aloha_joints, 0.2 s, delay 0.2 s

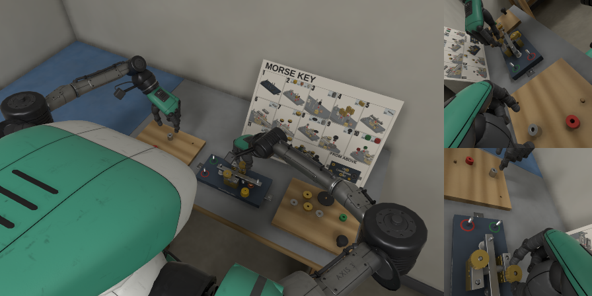R joints 96 37 -103 100 79 -43 16, 514 -20 73, 0 -3 -100, 63 78 -3, 8, tips 6 31 124, 23 62 125, 7 45 70, -10 42 62, -22 41 56. L joints 87 51 -90 67 125 -76 -83, 541 268 78, 0 0 -100, 3 100 0, 32, tips 15 -15 124, 15 -79 126, 6 -44 74, -10 -40 66, -21 -39 59. Torso joints 281. Base. Camera -45 -220 849, 58 28 -77, 44 -90 1
[1.527, 0.896, -1.570, 1.165, 2.182, -1.329, -1.452, 0.33, 0.015, -0.015, 0.124, 0.015, -0.079, 0.126, 0.006, -0.044, 0.074, -0.010, -0.040, 0.066, -0.021, -0.039, 0.059, 1.684, 0.649, -1.802, 1.737, 1.372, -0.755, 0.281, 0.08, 0.006, 0.031, 0.124, 0.023, 0.062, 0.125, 0.007, 0.045, 0.070, -0.010, 0.042, 0.062, -0.022, 0.041, 0.056, 0.281, 0.000, 0.000, 0.000]

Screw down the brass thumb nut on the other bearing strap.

[1.527, 0.897, -1.570, 1.167, 2.182, -1.329, -1.451, 0.34, 0.015, -0.014, 0.124, 0.015, -0.080, 0.125, 0.006, -0.044, 0.074, -0.010, -0.040, 0.066, -0.021, -0.039, 0.059, 1.684, 0.649, -1.802, 1.738, 1.371, -0.756, 0.283, 0.01, 0.018, 0.040, 0.121, 0.017, 0.054, 0.122, 0.007, 0.045, 0.070, -0.010, 0.042, 0.062, -0.021, 0.041, 0.055, 0.281, 0.000, 0.000, -0.001]
